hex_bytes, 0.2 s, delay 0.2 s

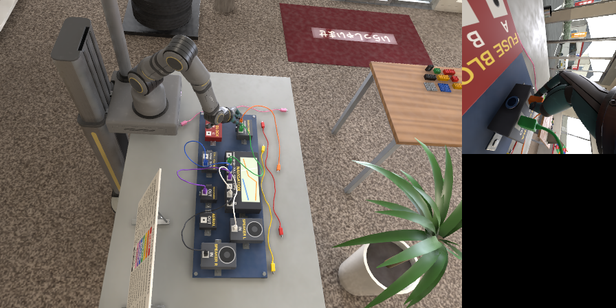R 162 1118 851, 62 78 -8, 16 -3 99, 3, tips 11 29 104, 13 51 107, 6 38 52. Base. Camera 1184, 9 85 52, 99 -11 0

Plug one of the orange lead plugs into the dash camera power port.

800800800800800800E448087D48017FF82C800800800814800800800
